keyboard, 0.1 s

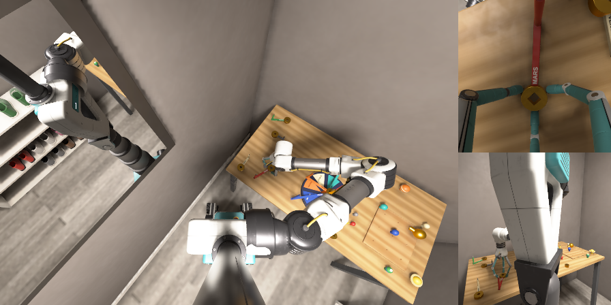R 255 1154 346, 0 100 0, -5 0 100, 47, tips 0 -30 199, 26 15 199, -26 15 199. Base. Camera 1927, 0 93 36, 100 1 0

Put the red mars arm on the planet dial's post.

> x10 index -3 -2 0 middle 3 -3 0
